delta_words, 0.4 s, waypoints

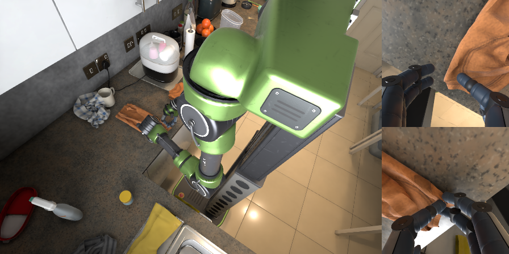R -49 968 628, -12 97 -19, 98 15 11, 0, tips 0 -8 144, 12 4 146, -12 -4 144. L -117 943 532, 0 100 1, 3 -1 100, 35, tips 0 27 145, 12 -25 146, -12 -26 147. Base. Camera 1903, 7 84 54, 100 -9 0

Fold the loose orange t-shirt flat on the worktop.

R right 1 away 1 tipnear 2 tipleft 1 open 1t500525484i500478488m500483489 L right 9 down 25 away 11 tipnear 1 close 1t500500500i500500500m500499500 B500500500
